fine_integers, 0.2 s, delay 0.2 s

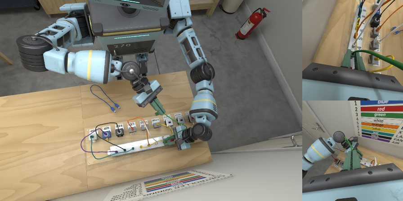R 548 58 1207, 71 50 -50, 58 -81 1, 3. L 658 95 973, 1 -68 -73, -100 -1 0, 13. Base. Camera 706 -73 1847, -31 14 -94, 19 98 9
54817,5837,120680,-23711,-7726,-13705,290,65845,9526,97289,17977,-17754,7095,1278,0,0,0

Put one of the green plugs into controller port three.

54838,5845,120551,-23718,-7731,-13680,37,65827,9556,97107,17987,-17743,7082,38,5,-4,0
